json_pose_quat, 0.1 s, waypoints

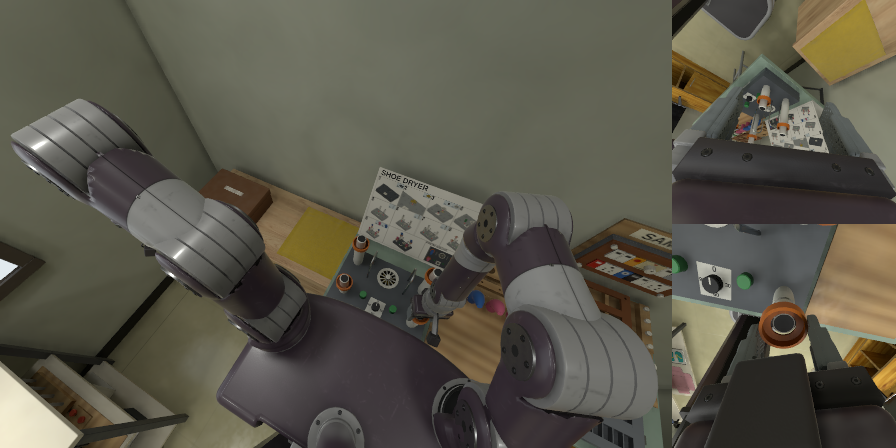R 279 -106 180, 0 0 -100, 40 -92 0, 55. L 144 436 353, 25 -37 -90, 82 57 -1, 94. Base. Camera 2 33 987, 47 24 -85, 45 -89 0
{"right": {"position": [0.279, -0.106, 0.180], "rotation": [0.002, -0.979, -0.204, 0.000], "gripper": 0.055}, "left": {"position": [0.144, 0.436, 0.353], "rotation": [0.201, 0.449, 0.864, -0.109], "gripper": 0.094}, "base": [0.000, 0.000, 0.000]}

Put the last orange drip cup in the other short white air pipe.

{"right": {"position": [0.279, -0.107, 0.172], "gripper": 0.045}, "left": {"position": [0.145, 0.436, 0.353], "rotation": [0.200, 0.449, 0.864, -0.108]}}
